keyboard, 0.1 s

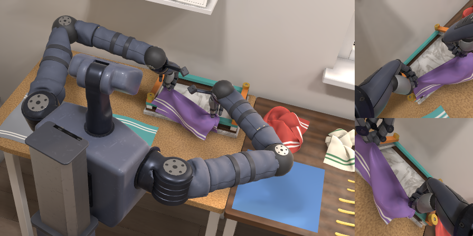R 233 1288 1396, 0 100 0, 11 0 99, 0, tips 15 36 125, 18 49 125, 4 49 125, -12 47 122, -28 90 109. L 70 1221 1442, 0 100 0, -46 0 -89, 0, tips 16 -45 122, 19 -59 126, 4 -59 124, -12 -54 122, -28 -55 109. Base. Camera 2144, 5 69 72, 100 -8 0

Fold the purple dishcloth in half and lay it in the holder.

-
